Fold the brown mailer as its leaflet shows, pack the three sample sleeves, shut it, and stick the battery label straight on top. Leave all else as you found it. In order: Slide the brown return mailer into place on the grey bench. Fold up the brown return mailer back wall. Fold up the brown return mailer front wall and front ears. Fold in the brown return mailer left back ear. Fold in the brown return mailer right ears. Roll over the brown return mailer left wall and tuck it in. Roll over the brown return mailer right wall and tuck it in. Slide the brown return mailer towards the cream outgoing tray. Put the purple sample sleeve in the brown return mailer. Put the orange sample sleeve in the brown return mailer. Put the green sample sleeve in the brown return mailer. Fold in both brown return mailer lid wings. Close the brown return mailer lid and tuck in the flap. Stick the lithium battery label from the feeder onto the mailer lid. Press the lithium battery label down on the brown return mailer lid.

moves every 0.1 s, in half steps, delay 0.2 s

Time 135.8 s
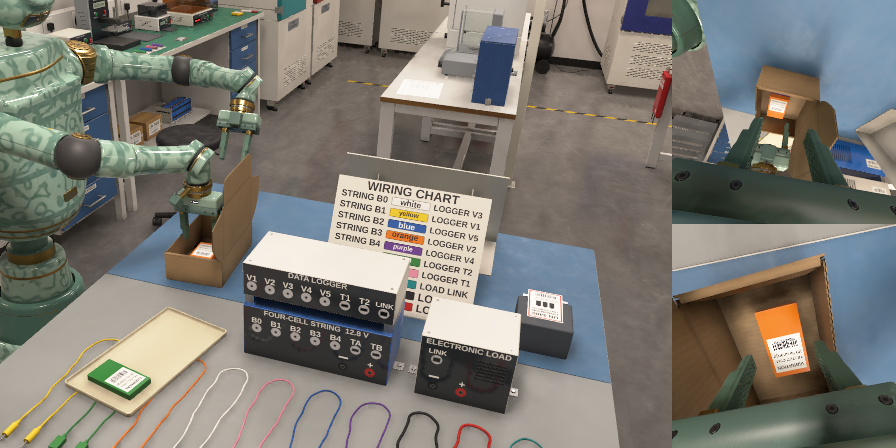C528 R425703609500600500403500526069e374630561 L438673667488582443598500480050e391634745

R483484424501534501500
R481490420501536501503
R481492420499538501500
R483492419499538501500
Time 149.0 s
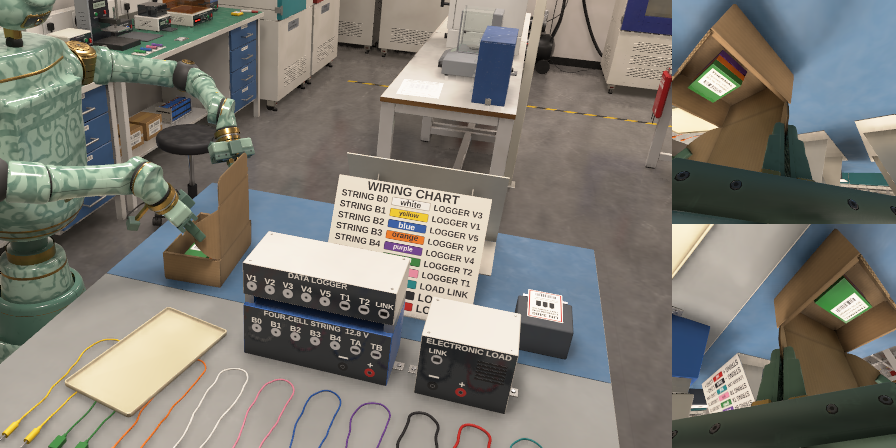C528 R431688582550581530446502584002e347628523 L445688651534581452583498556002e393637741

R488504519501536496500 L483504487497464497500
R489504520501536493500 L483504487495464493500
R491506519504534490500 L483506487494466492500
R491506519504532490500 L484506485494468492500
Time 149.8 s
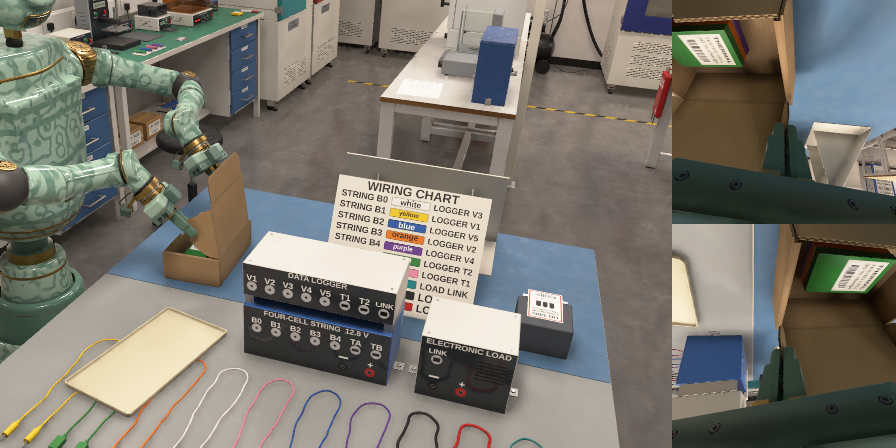C528 R427690588570572498498505600002e353636529 L439689647565571473541496591002e395646733

R491514519506526479500 L484516488489474482500
R489518517505520474500 L483518489488480478500
R488522516503516470500 L483522492489484474500
R486524512502508466500e489554517 L483526495489492468500
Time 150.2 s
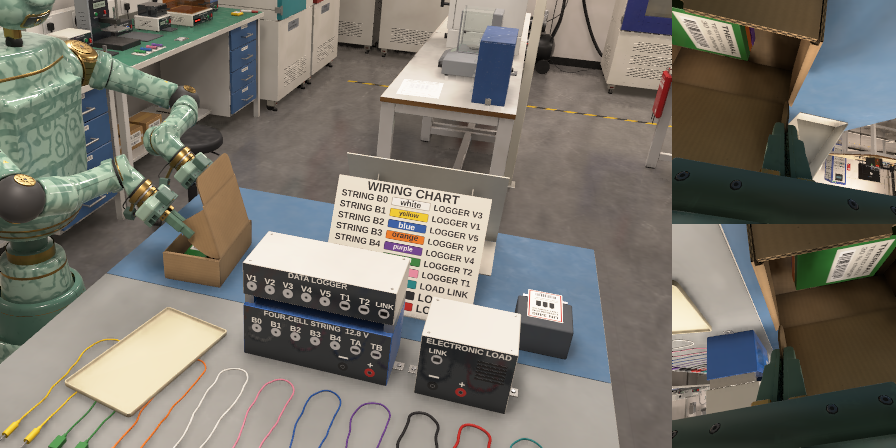C528 R425693592579559483520502598003e355646535 L435692645579558483521500598002e393655726

R485528508497500465500e485546513 L484528499490498466500e480536495
R486530506496498463500e483542512 L487528499492502465500e481530496
R489528506496498466500 L490528499495502468500e481528494
R492518506499496480500 L493518499496502480500e488518495
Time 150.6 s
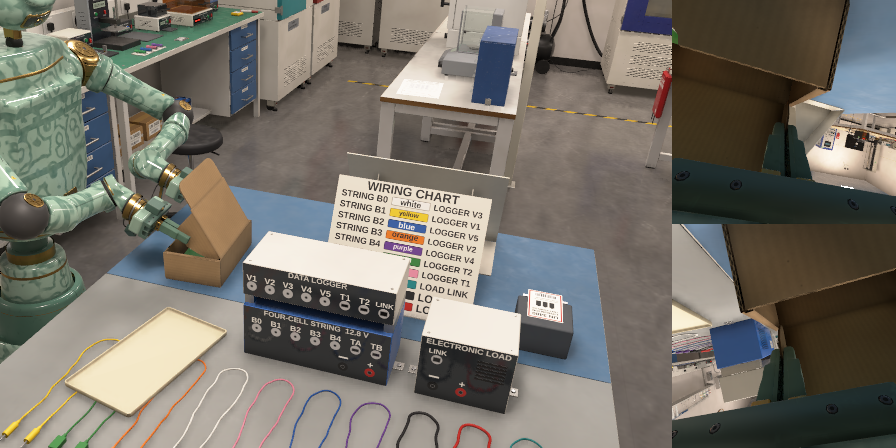C528 R422698593591534477524499597003e353657539 L432697644592535483517503599002e388664724

R496508504 L496508499
R497504503
R497504503501496501500 L500502497
hold
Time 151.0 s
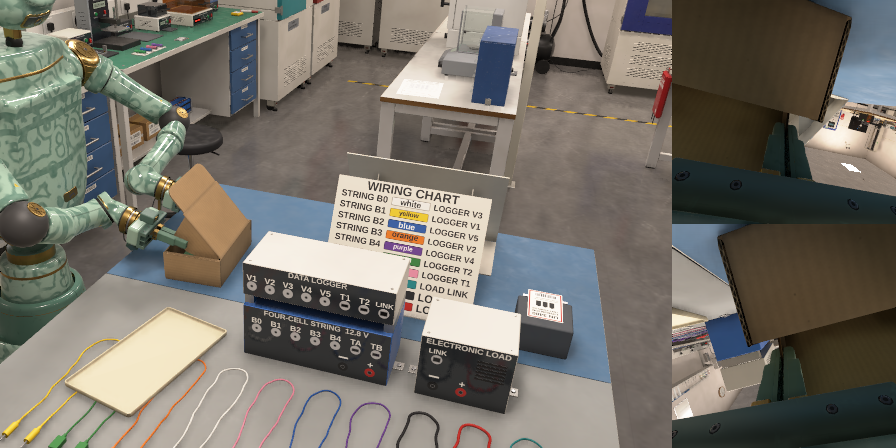C528 R421700593594525477524498597003e352661541 L431699645595525483517503599002e386667723

hold
R499504504501496501515
hold
R500500500
hold
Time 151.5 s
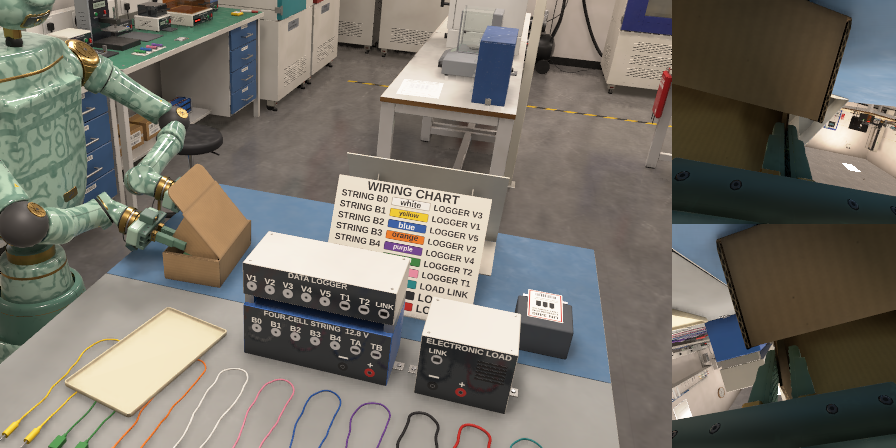C528 R421700594594526478523498597018e352661541 L431699644595526482517503598002e387667723

R496498499500500500505
R467488500499496504500
R436476498496492507505
R429468486492486512500e468476452
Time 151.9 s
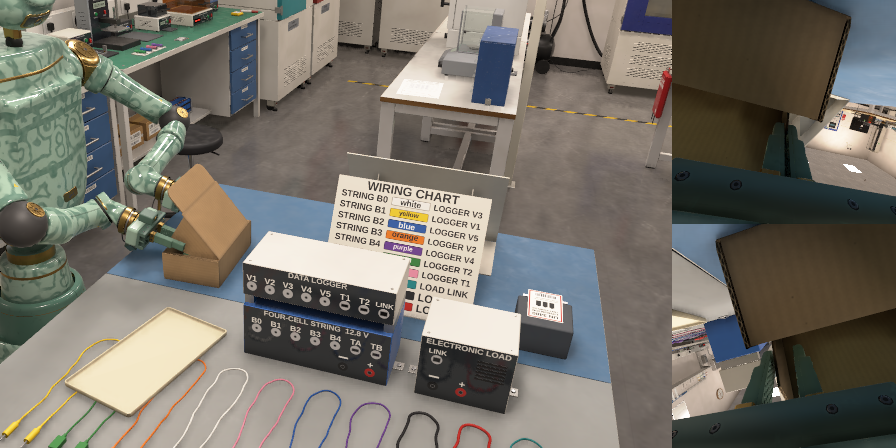C528 R416699594594528480521499598028e350660539 L431699644595526482518503598002e387667723

R438468473488482516504e472450442
R455464469485478519500e475428439
R471462473484476520505e478420444
R486458479484474523500e483410451
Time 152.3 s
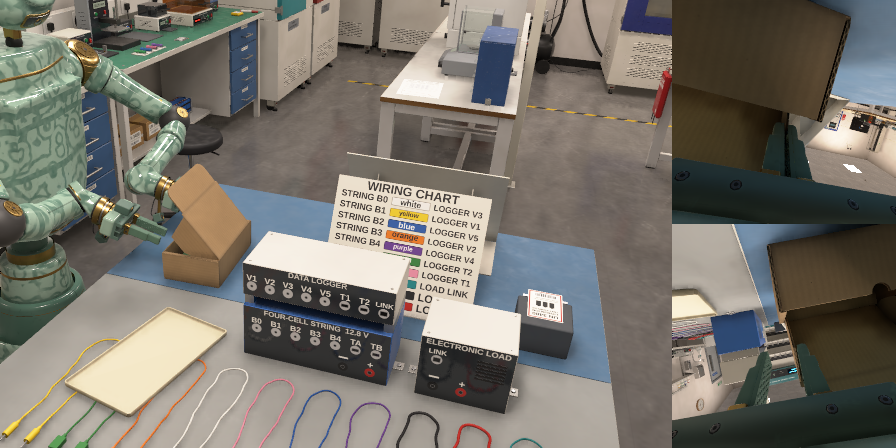C528 R405692590593536489509507599032e344651527 L431699644595526482518503598002e387667723

R498456487484474523504
R505452491484474523500
R507452493484474523504
R505452494484474523500
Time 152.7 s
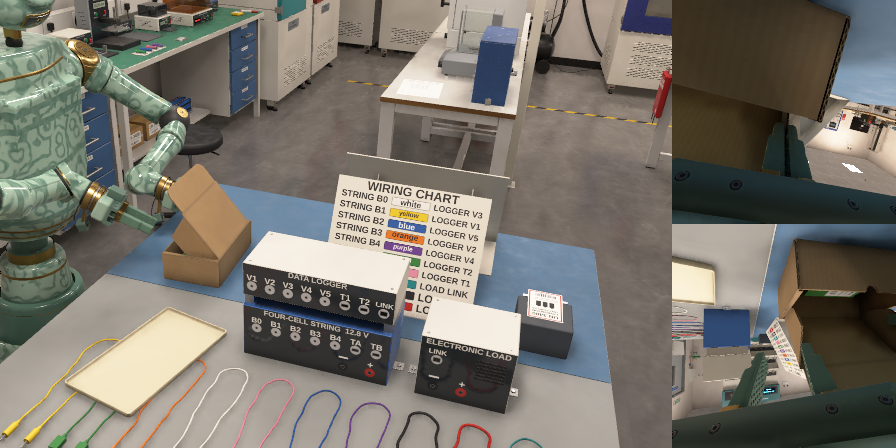C528 R404683586586551501488518598041e340633519 L431699644595526482518503598002e387667723

R505454494484474523504
R505456494484474523500
R508456497484474523504e493426505
R513462504484474523500e506430511
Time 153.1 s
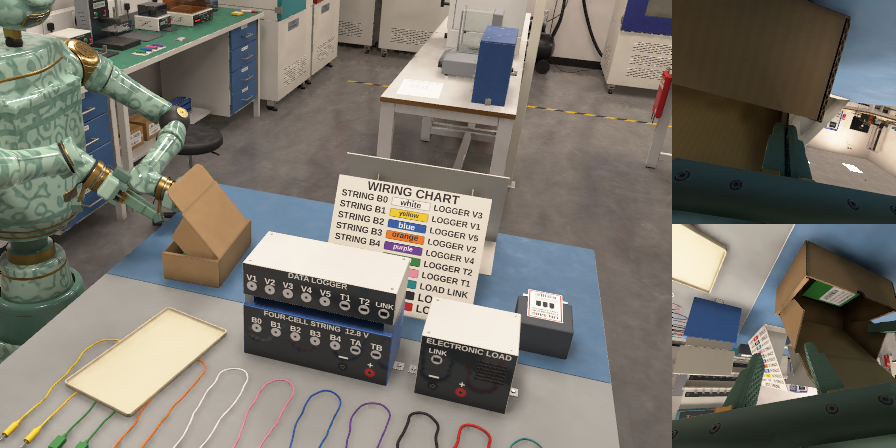C528 R405673585575565510466525591049e336617516 L431699644595526482518503598002e387667723

R517470513484474523504e519438521 Le501502501
R521478519484474523500e529444530
R524480525484474523505e537446537 L500502500501500501500
R524482527484476523500e543456542
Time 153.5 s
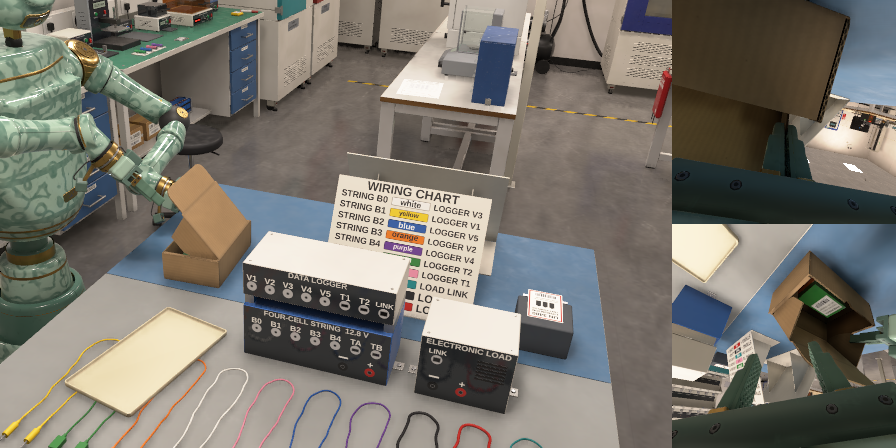C528 R409666588558580516442527577062e340604520 L431699644595525482518503598002e387667723

R524482527484476523504e543462545
R524482527484474523500
R524482527485474522503
R524484530485474522500
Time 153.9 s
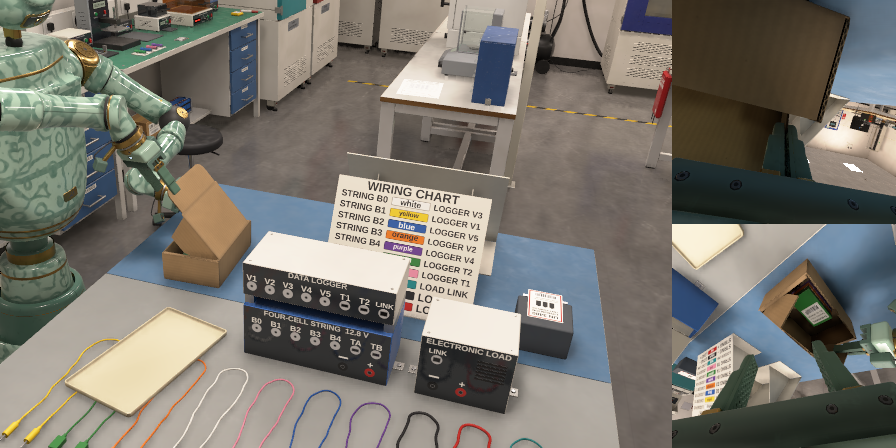C528 R414662594543589515427524564066e349595529 L431700644595525482518503598002e387667723

R525490534484474523500
R530500544484476523500
R534512551485476522500
R538522559485474522500
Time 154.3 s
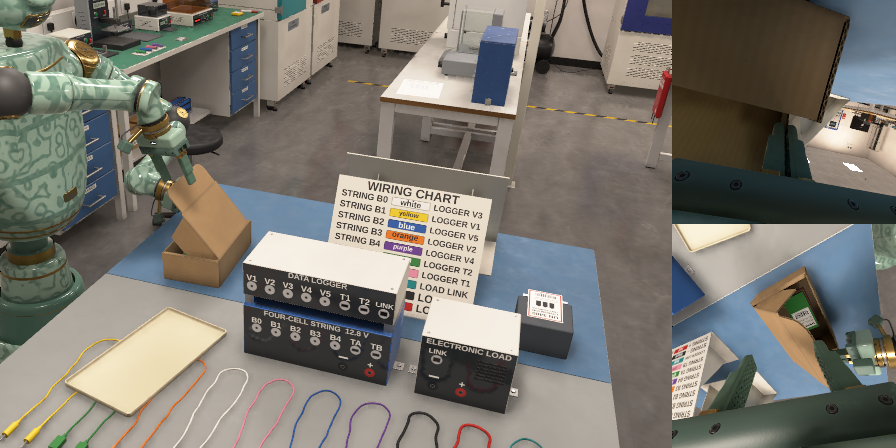C528 R420660602524596511413516546069e359593542 L431700644595525482518503598002e387667723

R539528564485474522500
R542530566484476520500
R536532564485476519500
R503536544492484512500
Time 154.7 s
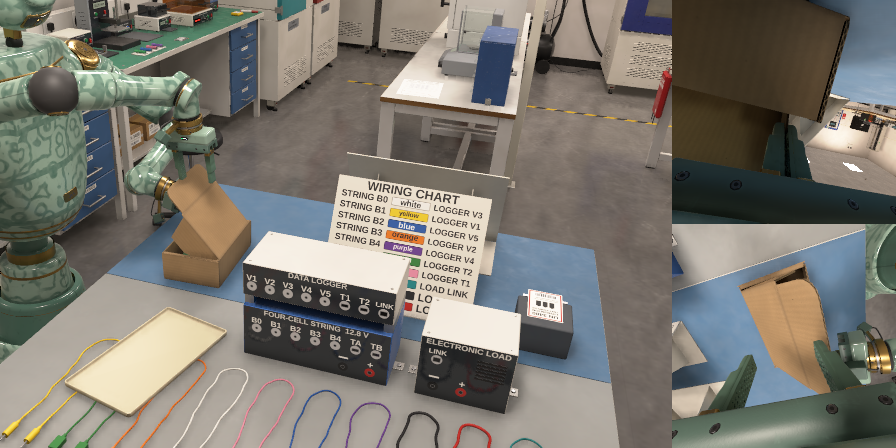C528 R428666615505600504404504527069e373599564 L431700644595525482518503598002e387667723

R470542521
R459550506e498502485
R466556504e499512486
R485562502e504528493
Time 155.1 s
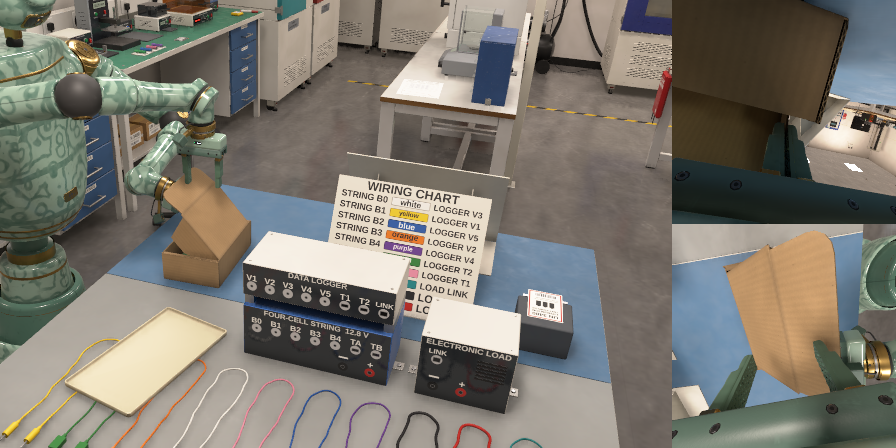C528 R425674622500600500402500520068e375603571 L431700644595525482518503598002e387667723

R499562499500500500491
R510554495
R515544495
R513528495
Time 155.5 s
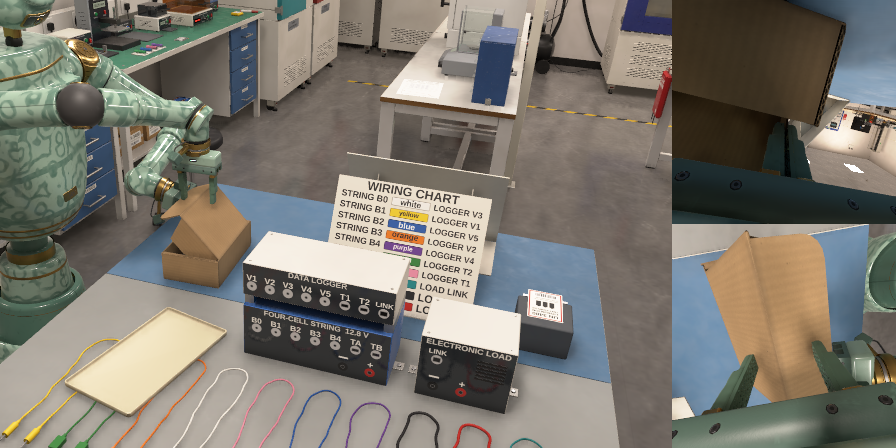C528 R424685622500600500402500520059e377610571 L431700644595526482518502598002e387667723

hold
R501510496499500499490
R500508497500500500490
R496508499499500501490
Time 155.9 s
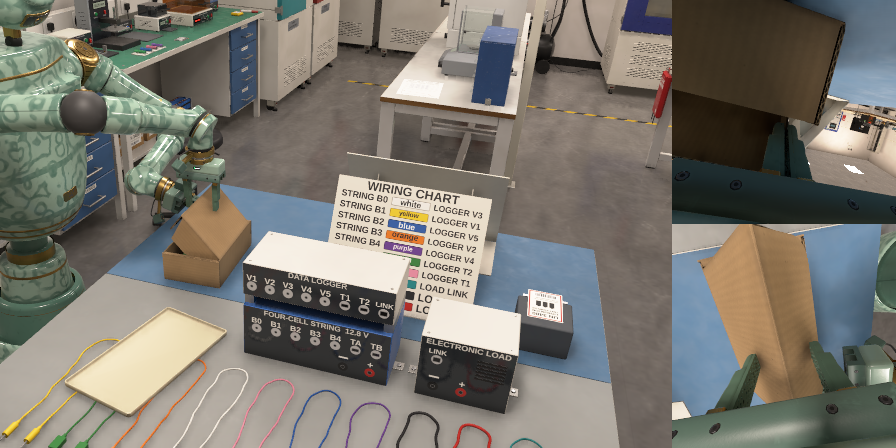C528 R426688621501600500402501520052e377612572 L431700644595526482518503598002e387667723

hold
hold
hold
hold
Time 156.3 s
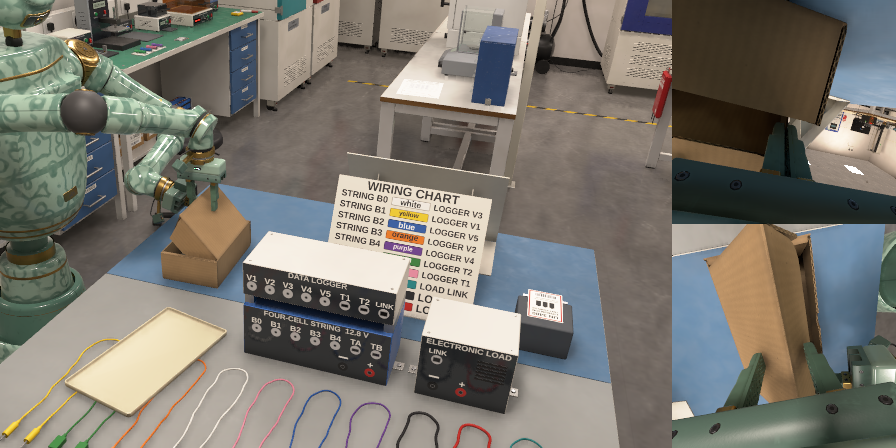C528 R427688621501600500402501521047e377612572 L431700644595527482518503598002e387667723

hold
L504494501501498499514
hold
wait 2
L479492502
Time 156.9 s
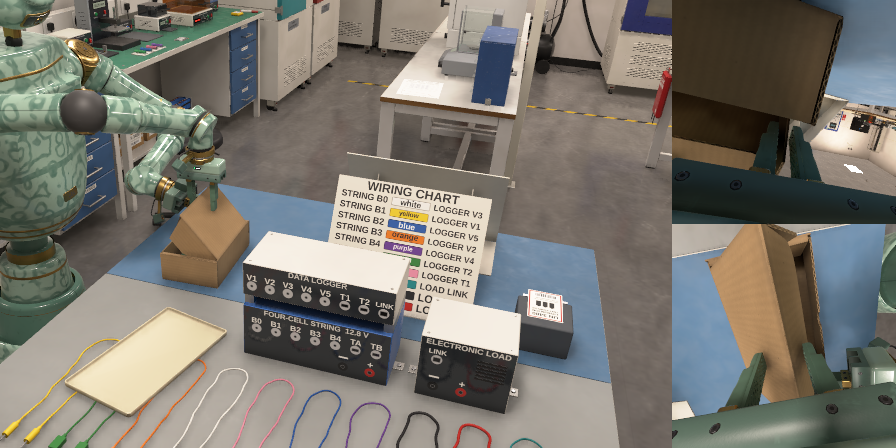C528 R427688621501600499402502521044e377611572 L431700645595526482518502598015e387666723

L438484511
L416476529500500500505e470526529
L420474548504500498500e473514543
R494512500498502493495 L443476567511502497507
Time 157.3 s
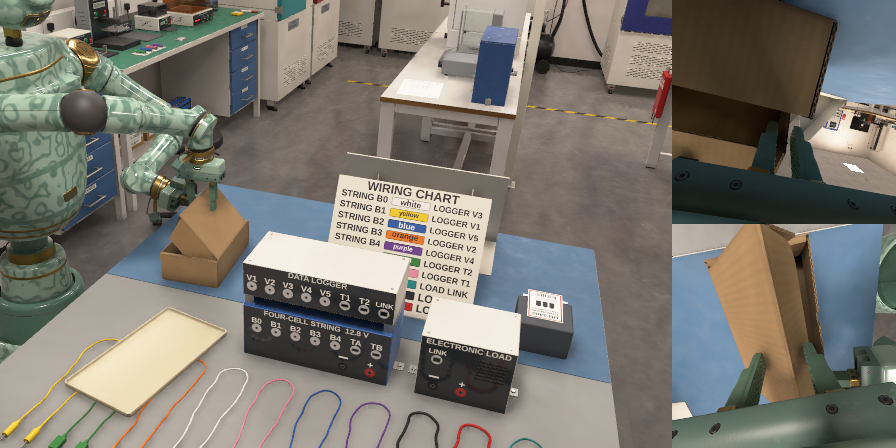C528 R426688621500600499402501520045e377612572 L423698646595526482518502598016e383670727

R487522502496504480500 L468474582520502496500
R480530504495504470500 L488476584527502495500
R477532504493504466500e496474496 L500484571531504493500e498456555
R479532502493502466500e497476509 L511492559535504492500e504454542
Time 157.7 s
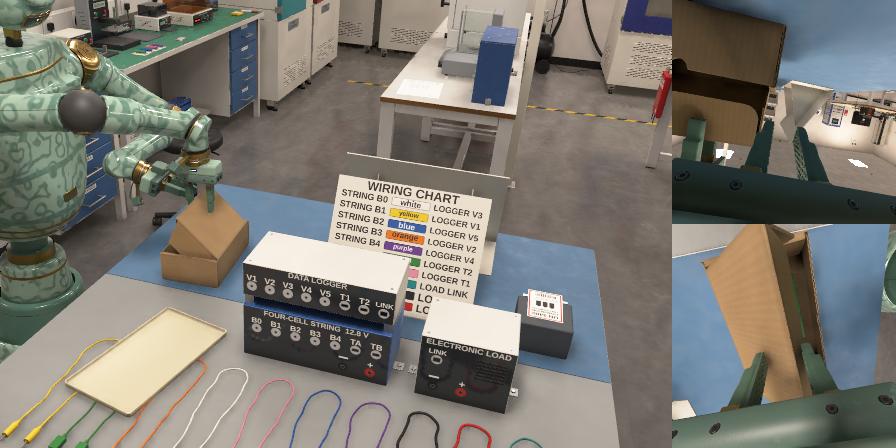C528 R424691622511599497403511522041e377610570 L413692661595526483520491598025e378666741

R483532501493500469500 L518496555538504492500e504456537
R484532499493500469500 L519496550539504493500
R486534501492500468500 L520496549539504493500
R480526504495500482515e505516513 L520494549539504493500
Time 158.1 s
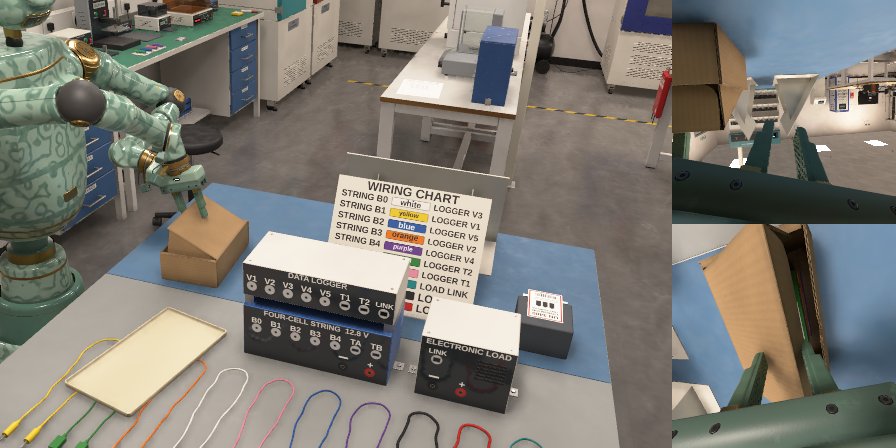C528 R421697623535593491409536521041e377606573 L415691673596525486522465591025e379657749

R468514505503500508500e501512493 L517496549539506493500
R463508507508500527517 L517496549538506492500
R463514507508500532500 L519496547537504493500
R473518508507502531506 L519494550537504493503
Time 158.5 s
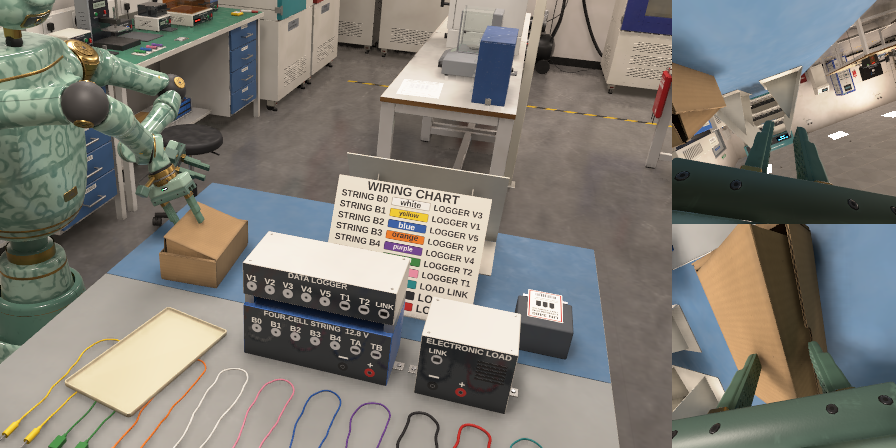C528 R416702623541591490412542521071e377608573 L419690684597523489523440576025e378648756

R479526505507502528500 L519494550539504493500e490462526
R486528503506500522500 L519496547539506493500e484466526
R493528502505500515500 L519494547537506493500e471476531
R497520500502500510500 L517494549537504493500e469480531
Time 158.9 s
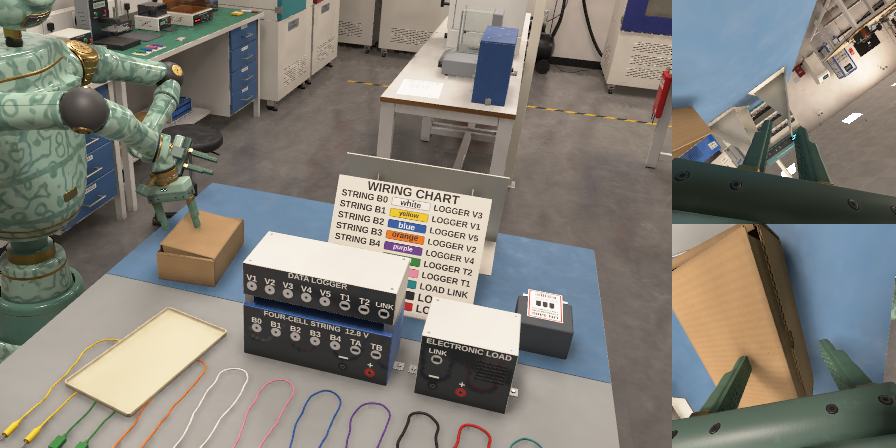C528 R411706625521598495405522523081e377613572 L423689694597521492522420555028e375641762

L517496549538504492500e467484530
R497514500 L522496547538506492500
L520496546537506493500
R496494499 L519496547537506493503e466484525
